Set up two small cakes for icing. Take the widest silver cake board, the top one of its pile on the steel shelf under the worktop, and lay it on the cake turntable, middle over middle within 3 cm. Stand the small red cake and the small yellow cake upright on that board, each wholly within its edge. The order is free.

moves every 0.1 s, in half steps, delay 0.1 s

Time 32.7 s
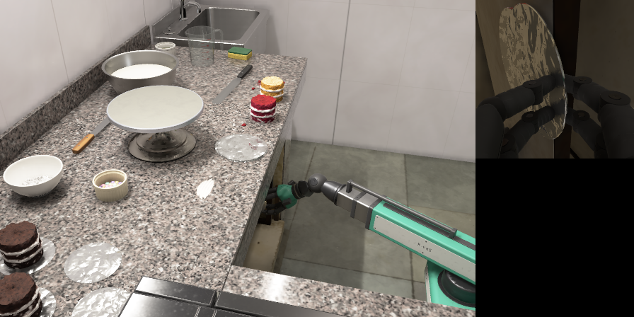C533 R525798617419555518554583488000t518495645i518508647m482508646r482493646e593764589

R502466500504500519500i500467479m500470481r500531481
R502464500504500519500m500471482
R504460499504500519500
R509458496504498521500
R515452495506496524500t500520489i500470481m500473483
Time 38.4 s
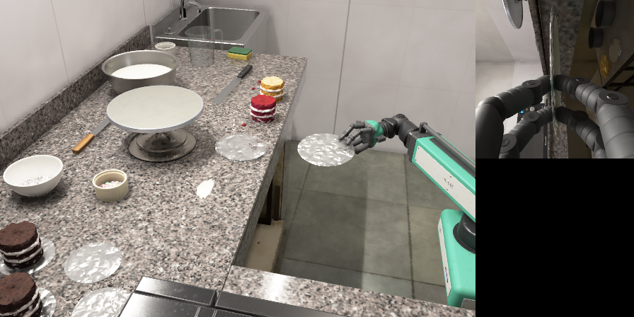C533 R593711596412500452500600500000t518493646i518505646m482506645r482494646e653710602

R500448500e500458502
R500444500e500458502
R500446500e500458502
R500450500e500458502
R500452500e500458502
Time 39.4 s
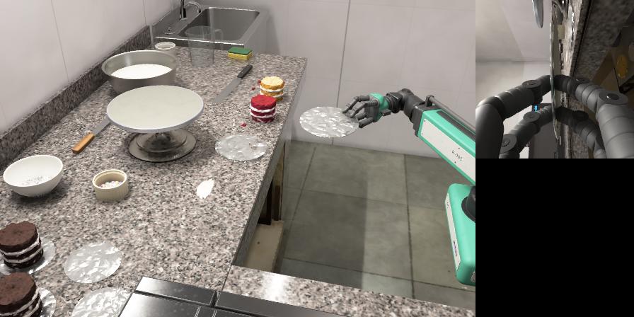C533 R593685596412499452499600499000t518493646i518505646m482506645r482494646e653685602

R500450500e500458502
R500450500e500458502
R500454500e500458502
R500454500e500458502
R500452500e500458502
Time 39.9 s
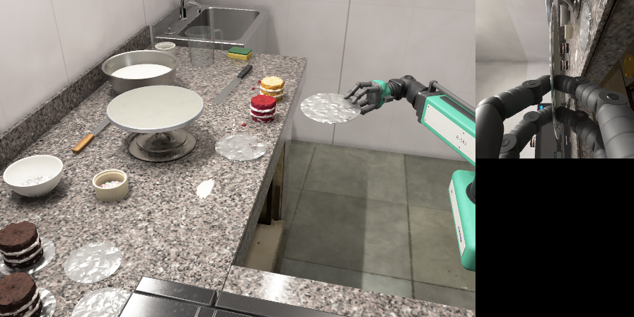C533 R593674596412499452499600499000t518493646i518505646m482506645r482494646e653675602

R500450500e500458502
R500452500e500458502
R500450500e500458502
R500450500e500458502
R500450500e500458502
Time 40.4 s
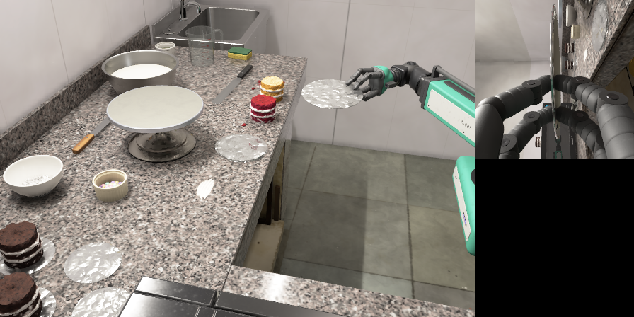C533 R593661596412499452499600499000t518493646i518505646m482506645r482494646e653662602

R500452500e500458502
R500454500e500458502
R500452500t501523485i499473484m499476487e500458502
R500450500e500458502
R500450500e500458502
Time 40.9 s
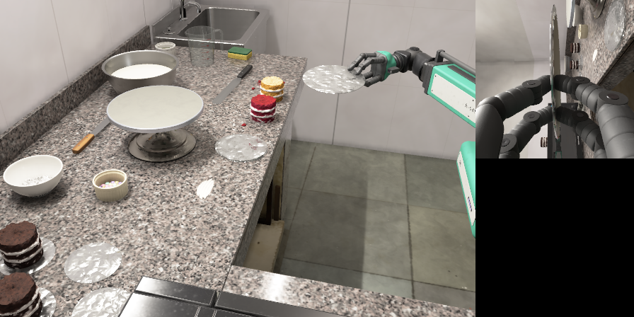C533 R593649596412499452499600500000t518493646i518505646m482506645r482494646e653650602

R500450500e500458502
R500454500e500458502
R500460500e500458502
R500466500e500460502
R500476500e500474502
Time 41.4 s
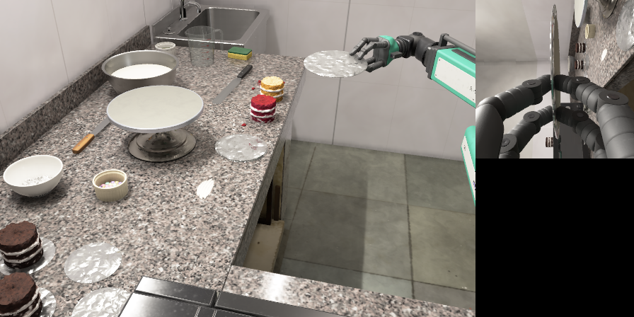C533 R593637596412500452500600500000t519494646i518505646m482506645r482494646e653637602

R500486500e500486502
R500494500
hold
hold
hold
R474500497500502500500t500523485r500532479
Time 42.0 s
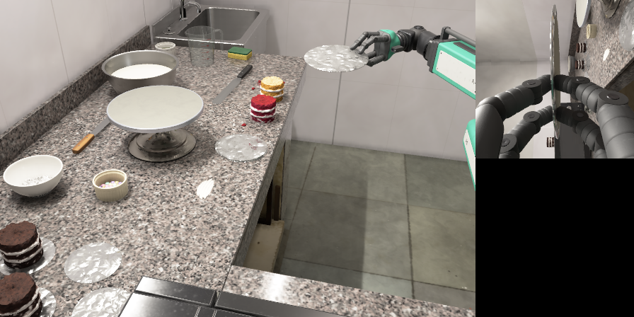C533 R593633596412500452500600500000t519494646i518505646m482506645r482494646e653633602

R442500493500506500500
R414502489500510498500
R398504488500514498500
R389504484500514498500
R388504480500516498500
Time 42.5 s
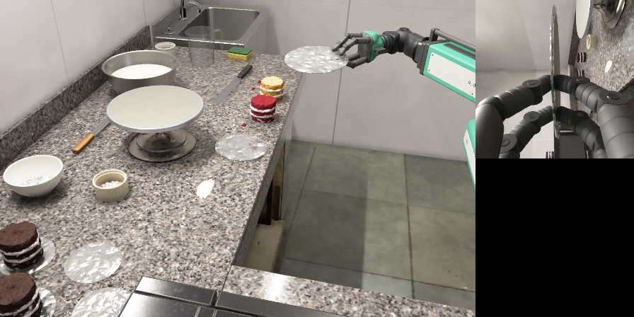C533 R575634594409501458501600500000t519494645i518505646m482506645r482495646e641633597

R389506474500516498500
R392506469502516498500
R392506467502516498500
R395504465500516498500
R394504469500516498500
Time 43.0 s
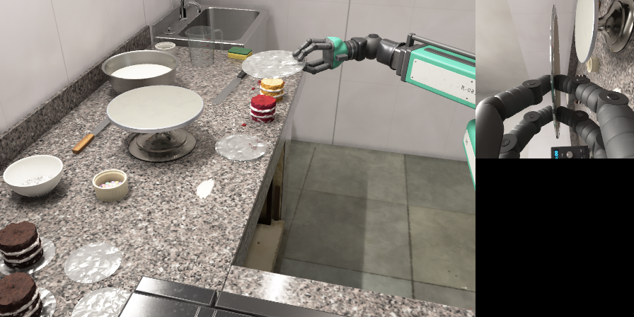C533 R544636587404504471503600501000t519494645i518505646m482506645r482495646e618633585

R391506475500516498500
R390506477500516498500
R392504477500516498500
R392504477500516498500
R392506477500516498500
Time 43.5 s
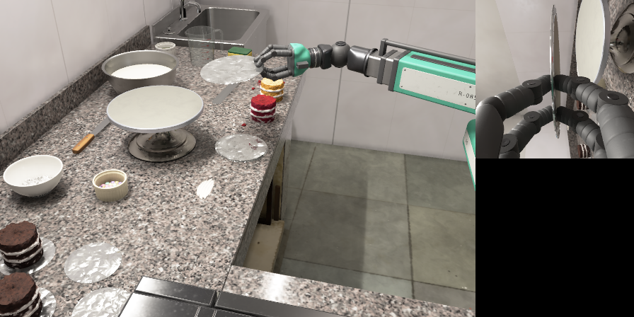C533 R512637579401506487506600501000t519494645i518505646m482506645r482495646e590633571

R398506478500514498500
R404506479499514496500
R414508481499514496500
R428512484501510494500
R455524491500506488500i500473485m500477488
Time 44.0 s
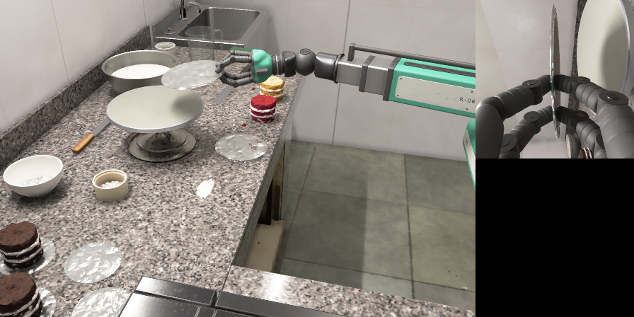C533 R487639574400509499509600500000t519494645i518505646m482506645r482495646e570633563

R480536496500502482500
R496542499500500480500
R500542500498500479500
R500538500500500482500
R500532500501500484500
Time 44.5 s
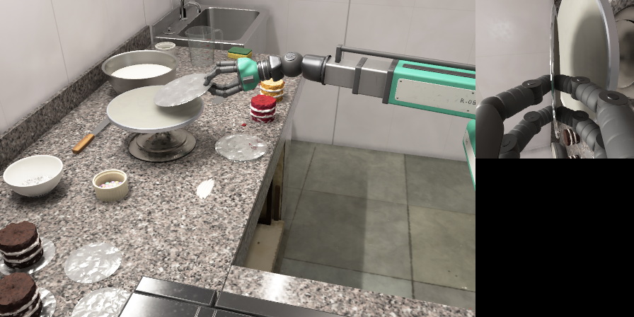C533 R481649573403525502525597499000t519494645i518505646m482507645r482495646e563633561

R500528500499500485500
R500526500499500485500
R502526500501500486500
R502526500501500486500m500475486r500531479
R502526500499500485500i500471483m500474486
